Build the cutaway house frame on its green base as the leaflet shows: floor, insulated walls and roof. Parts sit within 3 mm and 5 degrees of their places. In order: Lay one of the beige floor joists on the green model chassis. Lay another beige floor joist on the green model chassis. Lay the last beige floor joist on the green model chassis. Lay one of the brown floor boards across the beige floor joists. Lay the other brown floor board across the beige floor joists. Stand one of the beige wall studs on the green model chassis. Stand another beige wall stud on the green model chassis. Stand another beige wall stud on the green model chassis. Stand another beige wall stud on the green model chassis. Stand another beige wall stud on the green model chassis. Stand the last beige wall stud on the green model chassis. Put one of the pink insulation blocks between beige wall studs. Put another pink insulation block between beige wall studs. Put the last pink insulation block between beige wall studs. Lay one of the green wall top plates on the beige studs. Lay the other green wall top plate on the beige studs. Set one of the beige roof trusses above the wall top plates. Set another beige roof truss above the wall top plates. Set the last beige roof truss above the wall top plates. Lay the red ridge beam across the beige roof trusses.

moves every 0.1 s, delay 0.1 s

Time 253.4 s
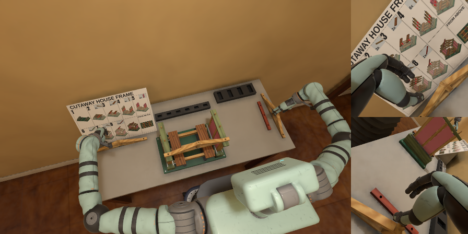C565 R647763378500600500403500475041t513512605i517566605m504566605e682711315 L408747333504600497518496402032t513483604i518439606m503438605e433697241

hold
hold
hold
hold
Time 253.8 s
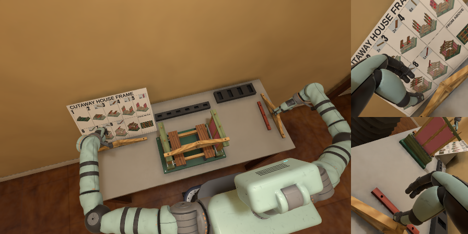C565 R648763377499600500403499475041t513512605i517566605m504566605e682712315 L410745332503600497518496402032t513483604i518439606m503438605e433698241

hold
hold
hold
hold
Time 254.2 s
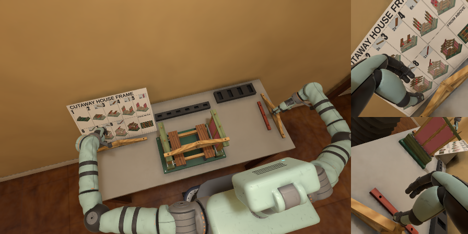C565 R648763377500600500403500475041t513512605i517566605m504566605e682712315 L409746332503600497518496402032t513483604i518439606m503438605e433698241

hold
R502494506t500505500i500495500m500495500
R505489514t500508499m500497500
R509487520t500502500i500498500
